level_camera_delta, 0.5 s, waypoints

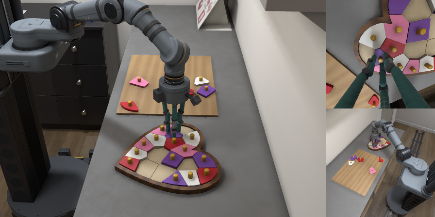R 33 786 1025, 0 100 0, 4 0 -100, 27. Base. Camera 1622, 0 56 83, 100 0 0

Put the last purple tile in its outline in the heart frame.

R507474513500493500500
